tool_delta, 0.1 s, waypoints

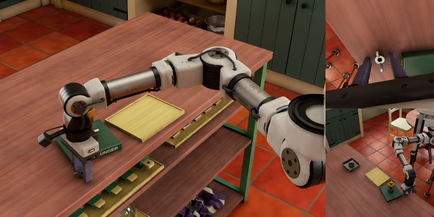R -201 835 947, -1 100 0, -63 -1 78, 39. Camera 851, 1 56 83, 100 -1 0

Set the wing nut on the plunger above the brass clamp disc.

R500500502500500500500
